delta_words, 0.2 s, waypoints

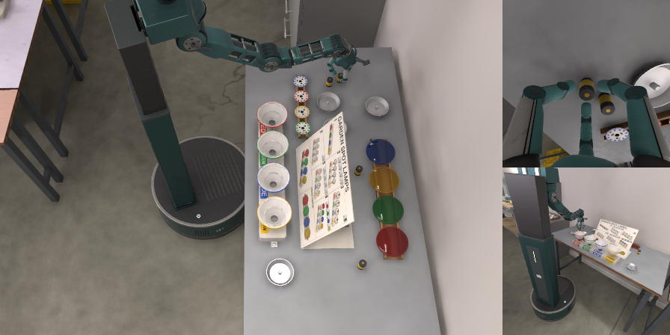R 342 1696 1353, 0 100 0, -82 0 -57, 40, tips 0 -28 152, 24 14 152, -25 14 152. Base. Camera 1741, -2 88 47, 100 3 0

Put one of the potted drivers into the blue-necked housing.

R right 0 tipaway 0 close 1t500502500i498499500m501499500 B500500500
